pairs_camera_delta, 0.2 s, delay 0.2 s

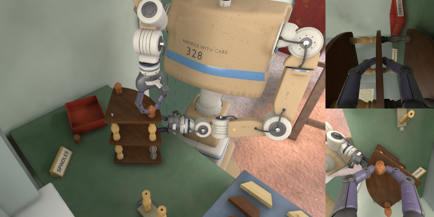R -38 -1 777, 0 75 66, -85 35 -40, 20, tips 0 -19 145, 0 18 146. L -75 57 946, -100 -7 7, -1 76 65, 6, tips 0 11 145, 0 -11 146. Base. Camera 802, 0 -75 -66

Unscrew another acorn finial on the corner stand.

R: position x=+0 y=+0 z=+0 rotation rx=+0.1 ry=-8.6 rz=-7.5 grip=-15 thumb thumb_x=+0 thumb_y=+22 thumb_z=-11 index index_x=+0 index_y=-33 index_z=-18 | L: position x=+0 y=+0 z=+0 grip=-6 thumb thumb_x=+0 thumb_y=-21 thumb_z=-11 index index_x=+0 index_y=+33 index_z=-20 | base forward=+0 left=+0 turn_left=+0.0
